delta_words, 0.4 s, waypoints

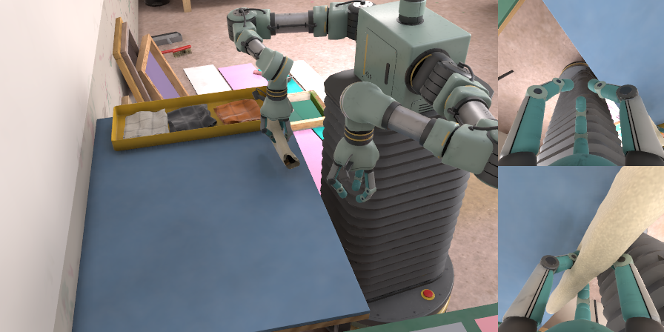R 35 891 1251, -3 100 0, 98 3 20, 11, tips 0 -3 145, 14 13 147, -13 14 146. L 195 770 862, 0 100 0, -100 0 -7, 27, tips 0 21 146, 18 -11 147, -19 -11 147. Base. Camera 961, -3 62 78, 100 5 0

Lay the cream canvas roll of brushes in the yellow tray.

R left 16 up 6 cw 1 tipright 1 close 11t500519488i498488498m504486496 L right 0 tipaway 0 open 1t500500500i500500500m500500500 B500500500
